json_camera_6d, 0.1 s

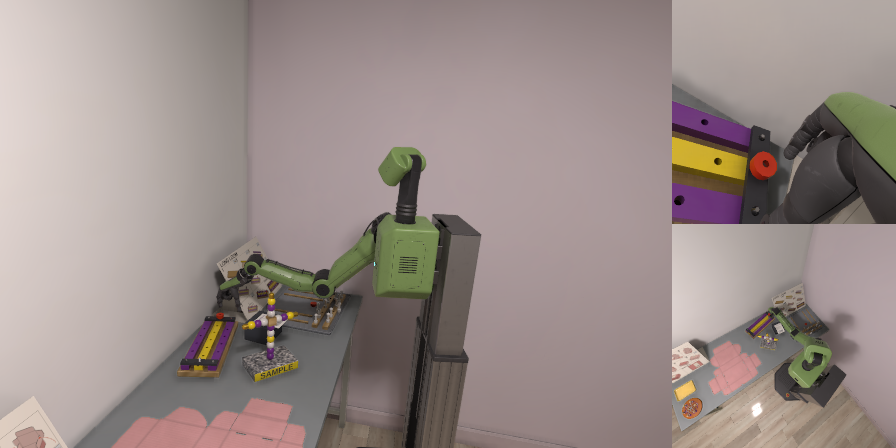R -436 334 1664, -6 95 29, -96 -14 26, 48, tips 15 2 127, 15 87 125, 6 44 75, -10 40 66. Base. Camera 895, 6 -96 -26
{"arm": {"position": [-0.436, 0.334, 1.664], "rotation": [-0.285, 0.262, -0.922, -0.956, -0.140, 0.256], "gripper": 0.048, "thumb": [0.015, 0.002, 0.127], "index": [0.015, 0.087, 0.125], "middle": [0.006, 0.044, 0.075], "ring": [-0.010, 0.040, 0.066]}, "base": [0.000, 0.000, 0.000]}

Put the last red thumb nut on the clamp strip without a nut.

{"arm": {"position": [-0.387, 0.319, 1.655], "rotation": [-0.271, 0.287, -0.919, -0.959, -0.161, 0.233], "gripper": 0.041, "thumb": [0.015, 0.005, 0.125], "index": [0.015, 0.074, 0.125], "middle": [0.006, 0.044, 0.075], "ring": [-0.010, 0.041, 0.066]}, "base": [0.000, 0.000, 0.000]}
